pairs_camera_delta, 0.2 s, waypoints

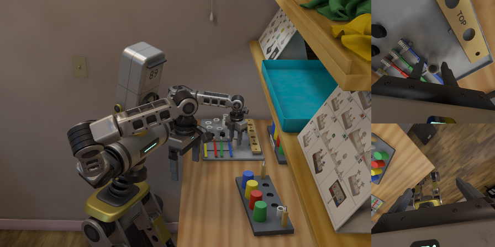R 0 130 1286, 1 89 46, -52 39 -76, 110. L 247 87 2121, 1 89 46, 61 36 -71, 42. Base. Camera 1932, -1 -89 -46

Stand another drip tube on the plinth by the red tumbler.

R: position x=+0 y=+0 z=+0 | L: position x=+0 y=+2 z=+1 grip=-17 | base forward=+0 left=+0 turn_left=+0.0
